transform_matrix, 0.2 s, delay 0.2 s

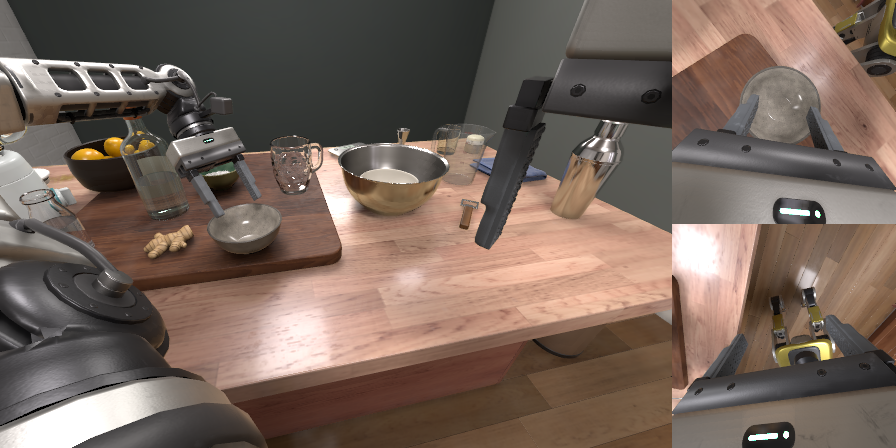R 278 29 261, 0 0 -100, 0 -100 0, 110. L 286 484 124, 7 -58 -81, -99 -11 -1, 68. Camera 104 62 359, 60 58 -56, 70 -72 0
right matrix: 1.000 0.000 -0.002 0.278 0.000 -1.000 0.000 0.029 -0.002 0.000 -1.000 0.261; gripper: 0.110
left matrix: 0.087 -0.994 0.070 0.286 -0.805 -0.111 -0.582 0.484 0.586 -0.006 -0.810 0.124; gripper: 0.068

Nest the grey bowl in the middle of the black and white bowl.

right matrix: 1.000 0.000 -0.001 0.278 0.000 -1.000 0.000 0.029 -0.001 0.000 -1.000 0.261
left matrix: 0.093 -0.993 0.071 0.284 -0.805 -0.117 -0.582 0.483 0.586 -0.003 -0.810 0.123
